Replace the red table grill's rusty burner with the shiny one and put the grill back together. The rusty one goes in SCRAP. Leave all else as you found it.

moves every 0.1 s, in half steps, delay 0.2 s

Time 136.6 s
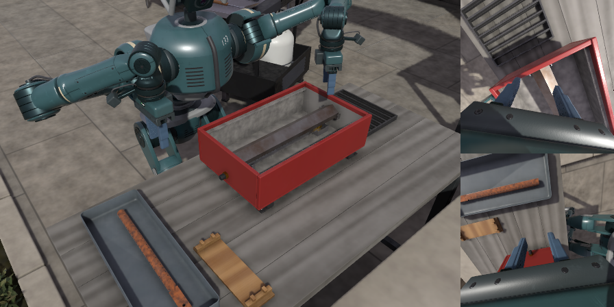C539 R455647442500600499439501579042e386620449 L577653521508600499493500400067e590611593

L572502566499540496500e488540567
L568510560499538496500
L561518554499538496500
L553528547499538496500
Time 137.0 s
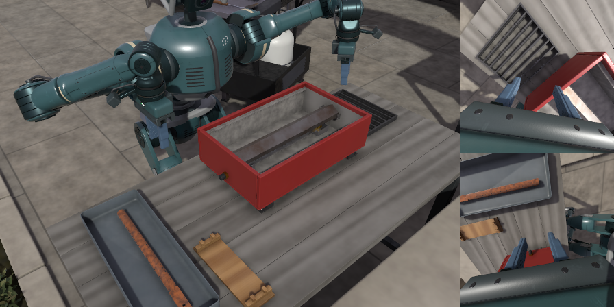C539 R455647442500600499439501579042e386621449 L595654537510599495462500408067e588622613

L543540538497538495500
L533554529497538495500
L521568519497538497500
L512568510499534498500
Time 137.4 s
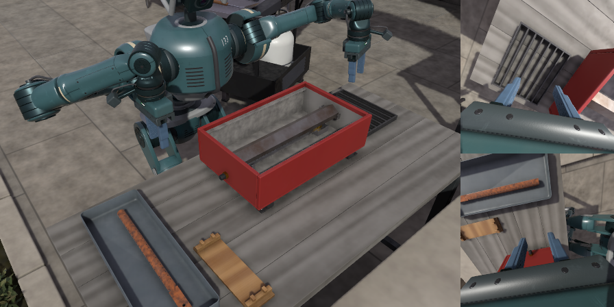C539 R455647442500600499439501579042e386621449 L606661546511599490437500422067e584631622

L503556503499524498500
L500536500499514498500
hold
L500502500
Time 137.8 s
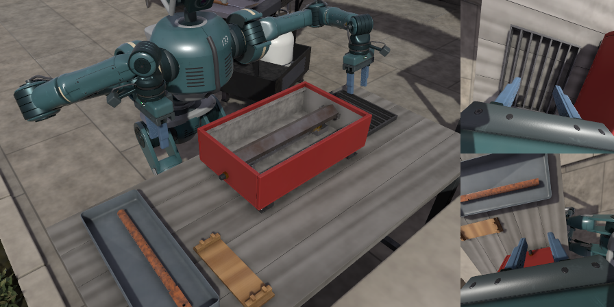C539 R455647442500600499439501579042e386621449 L608674548511599487422500438067e582635626

hold
hold
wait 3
L499518502505500506479
L499540504510500509500
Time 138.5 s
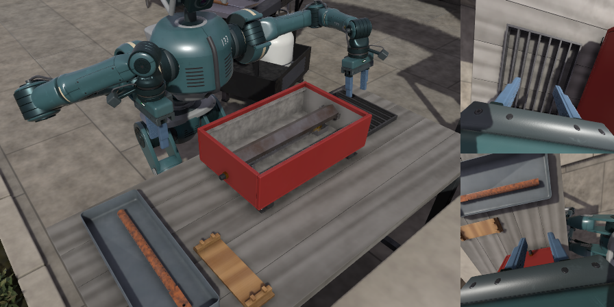C539 R455647442500600499439501579042e386621449 L608675548511598487421500439067e582635626

L496558505516500511500
L496564505517500512500
L497560503514500510500
L498550501508500507500
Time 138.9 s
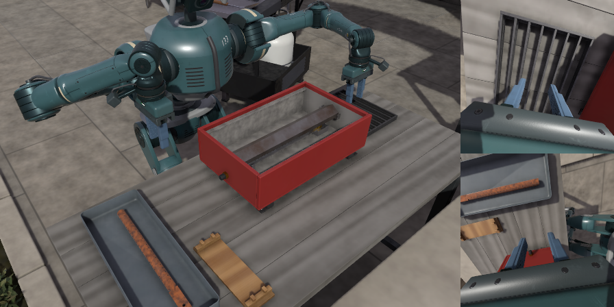C539 R455647442500600499439501579042e386621449 L607684549504600495421500439046e583635624

L499538502
L499528502
L499516502
hold
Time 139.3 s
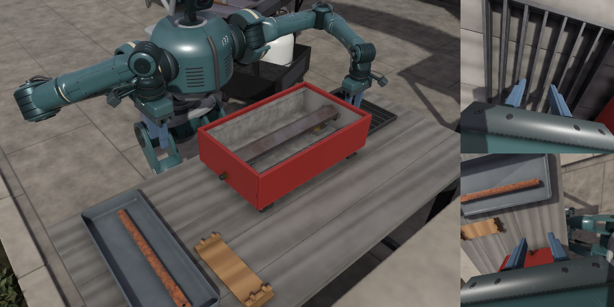C539 R455647442500600499439501579042e386621449 L607694549500600500421500439046e585634621

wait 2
L501500498500500500460
L501500498500500500460
L500500500500500500460
L500500500500500500463
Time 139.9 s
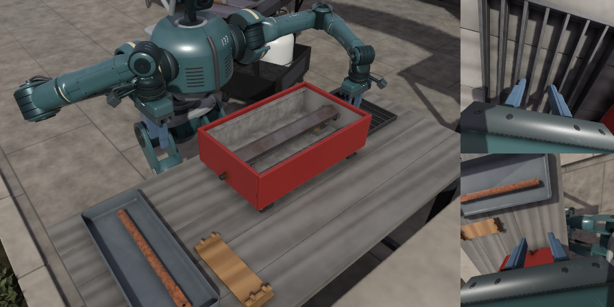C539 R455647442500600499439501579042e386621449 L607696549500600500421500439046e585635621

hold
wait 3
L500478500
L500452500
L501424498
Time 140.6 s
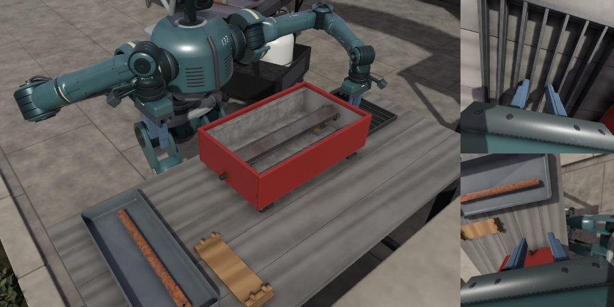C539 R455647442500600499439501579042e386621449 L607696549500600501421500439033e585635621

L501404498e499482496
L501398496e502478494
L499402496e502476492
L492406493
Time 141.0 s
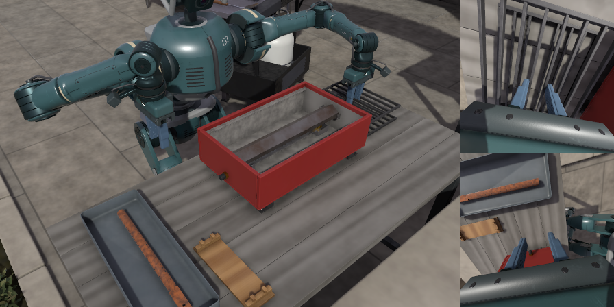C539 R455647442500600499439501579042e386620449 L607679549500600501421500439033e585631620

L484406485
L467418469
L449434453
L432458440499502502500
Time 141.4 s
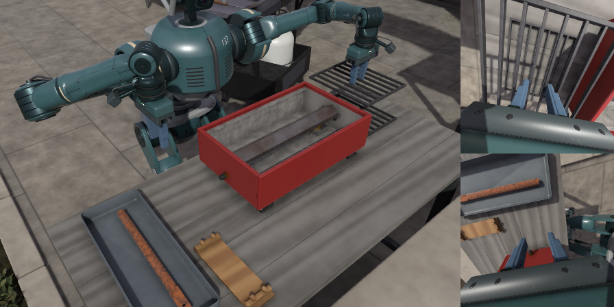C539 R455647442500600499439501579042e386621449 L605662548500600501421501439033e586627617

L423478431
L418492427e509460442
L416496427500500500500e507458435
L416496427502500501500e504456426
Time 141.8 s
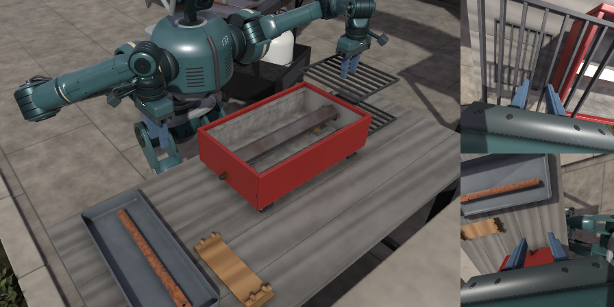C539 R455647442500600499439501579042e386621449 L590653534499600501421500439033e590617604

L418496427e501460421
L418498427e496464417
L418498427e490466416
L416496427499500502500e483466411
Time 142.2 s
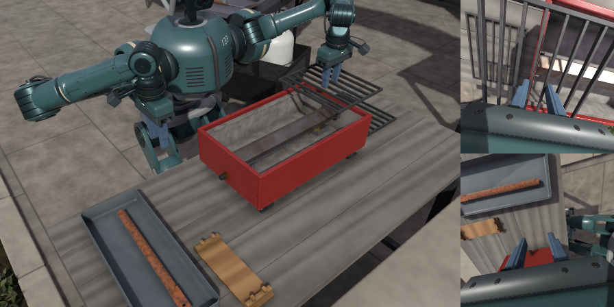C539 R455647442500600499439501579042e386620449 L574653520499600502421501439033e590610591

L416496425e476468407
L416496425e470472405
L418496427e464476406
L416496427499500502500e457480408
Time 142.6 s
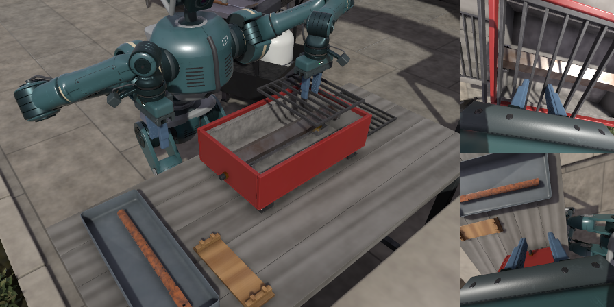C539 R455647442500600499439501579042e386620449 L553653503499600503421501439033e585602567

L418496425e452486410
L418496425e445490412
L419498428500500500500e440492415
L426504434e441498424
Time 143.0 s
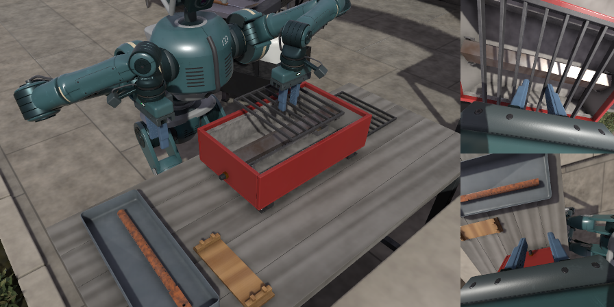C539 R455647442500600499439501579042e386621449 L535653487498600503421500438033e574598547

L436512443499502502500e448506436
L459522463e468512459
L482528482e487512479
L498518493e498508493
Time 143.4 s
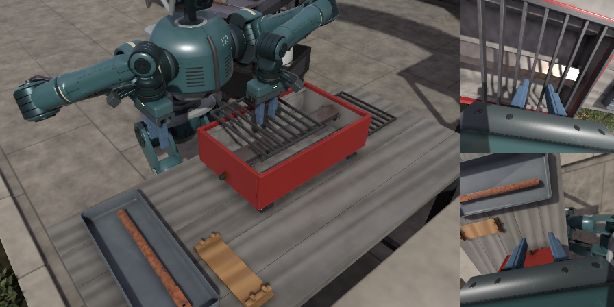C539 R455647442500600499439501579042e386620449 L520655474497600504421500439033e564600533

Le501502498
hold
hold
hold
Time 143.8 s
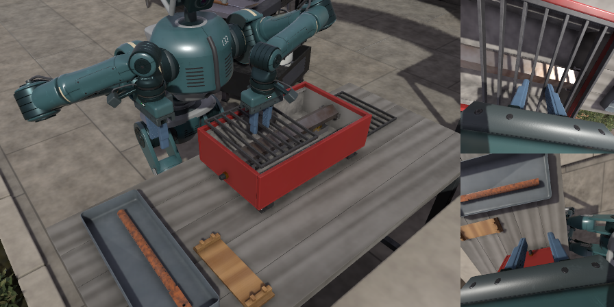C539 R455647442500600499439501579042e386620449 L519659473497600504421500439033e563601532

L500500500
L499504502
L499508502
L500506500
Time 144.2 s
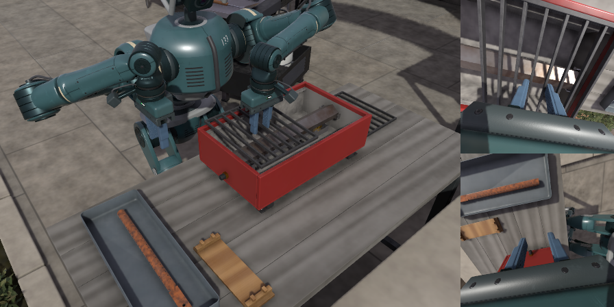C539 R455647442500600499439501579042e386620449 L519659472497600504421500439033e564601532

L501506498
L501504498
L501504496499500498500
L502502494497500497500
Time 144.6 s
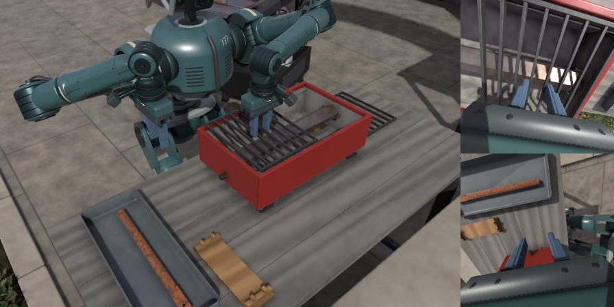C539 R455647442500600499439501579042e386620449 L519662472497600504421500439033e564602531

L499502496497500497500
L497504497497500497500
L497504497496500499500
L496504499
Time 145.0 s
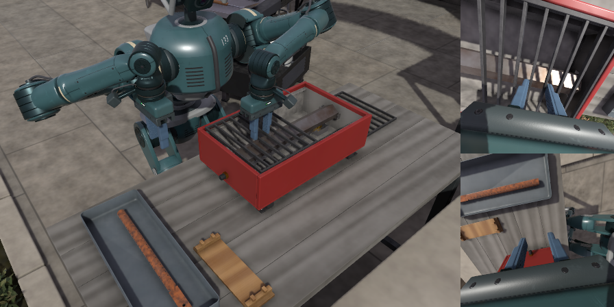C539 R455647442500600499439501579042e386620449 L519664471499600501421500439033e563602531

L498506499498500499500
L499506502
L499502502
L500496500500500500500
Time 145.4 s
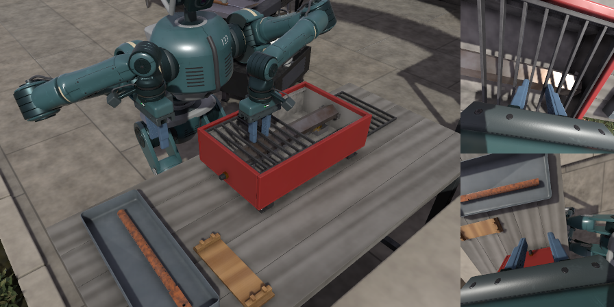C539 R455647442500600499439501579042e386620449 L518665471500600500421500439033e563603531

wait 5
L500500500500500500513
hold
hold
hold
